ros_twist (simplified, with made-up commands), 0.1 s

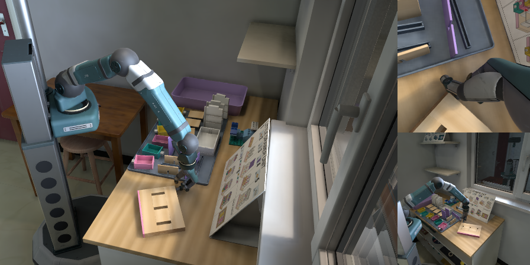R 375 -424 16, -60 6 -80, 80 -9 -60, 0, tips 59 51 113, 21 47 121, 5 40 64. Base. Camera 49 -1319 948, 34 75 -56, 92 -38 5

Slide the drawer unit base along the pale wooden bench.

twist: {linear: {x: -0.069, y: 0.022, z: 0.002}, angular: {x: -0.01, y: -0.01, z: 0.34}}
gripper: {position: 0.000}
thumb: {thumb_x: 0.000, thumb_y: 0.000, thumb_z: 0.000}
index: {index_x: 0.000, index_y: 0.000, index_z: 0.000}
middle: {middle_x: 0.000, middle_y: 0.000, middle_z: 0.000}
cmd_vel: {linear: {x: 0.000, y: 0.000}, angular: {z: 0.00}}
